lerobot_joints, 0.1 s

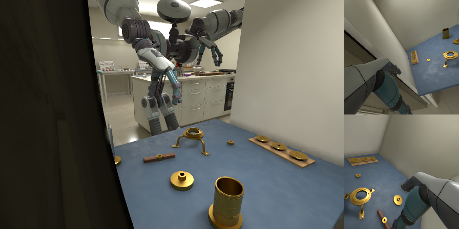R joints 8 135 -26 112 139 -9 -9, 586 -577 263, 0 0 -100, 100 0 0, 119, tips 21 -14 152, 30 130 154, 6 130 155. L joints 140 29 -94 144 81 -90 116, 415 -25 361, 0 0 -100, -100 0 0, 119, tips 21 13 152, 30 -130 154, 6 -130 154. Torso joints 509. Base. Camera 1029 -992 398, -65 68 -33, 72 69 1
{"right_j1.pos": 8.3, "right_j2.pos": 135.1, "right_j3.pos": -26.2, "right_j4.pos": 111.9, "right_j5.pos": 138.5, "right_j6.pos": -8.9, "right_j7.pos": -9.2, "right_grip.pos": 100, "right_thumb_x.pos": 21.3, "right_thumb_y.pos": -13.5, "right_thumb_z.pos": 151.9, "right_index_x.pos": 30.0, "right_index_y.pos": 129.5, "right_index_z.pos": 153.6, "right_middle_x.pos": 5.7, "right_middle_y.pos": 130.2, "right_middle_z.pos": 154.5, "left_j1.pos": 139.8, "left_j2.pos": 28.5, "left_j3.pos": -94.1, "left_j4.pos": 143.8, "left_j5.pos": 81.2, "left_j6.pos": -90.2, "left_j7.pos": 115.6, "left_grip.pos": 100, "left_thumb_x.pos": 21.4, "left_thumb_y.pos": 13.5, "left_thumb_z.pos": 151.9, "left_index_x.pos": 29.9, "left_index_y.pos": -129.6, "left_index_z.pos": 153.6, "left_middle_x.pos": 5.8, "left_middle_y.pos": -130.1, "left_middle_z.pos": 154.5, "t1.pos": 509.0, "forward.pos": 0.0, "left.pos": 0.0, "turn_left.pos": 0.0}

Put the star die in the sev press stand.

{"right_j1.pos": 8.3, "right_j2.pos": 134.7, "right_j3.pos": -26.1, "right_j4.pos": 111.6, "right_j5.pos": 138.5, "right_j6.pos": -9.2, "right_j7.pos": -9.3, "right_grip.pos": 100, "right_thumb_x.pos": 21.2, "right_thumb_y.pos": -13.5, "right_thumb_z.pos": 151.9, "right_index_x.pos": 30.0, "right_index_y.pos": 129.5, "right_index_z.pos": 153.6, "right_middle_x.pos": 5.7, "right_middle_y.pos": 130.2, "right_middle_z.pos": 154.5, "left_j1.pos": 139.8, "left_j2.pos": 28.2, "left_j3.pos": -94.1, "left_j4.pos": 143.6, "left_j5.pos": 81.3, "left_j6.pos": -90.2, "left_j7.pos": 115.6, "left_grip.pos": 100, "left_thumb_x.pos": 21.3, "left_thumb_y.pos": 13.5, "left_thumb_z.pos": 151.9, "left_index_x.pos": 29.9, "left_index_y.pos": -129.6, "left_index_z.pos": 153.6, "left_middle_x.pos": 5.8, "left_middle_y.pos": -130.1, "left_middle_z.pos": 154.5, "t1.pos": 509.0, "forward.pos": -7.5, "left.pos": 20.7, "turn_left.pos": 0.0}
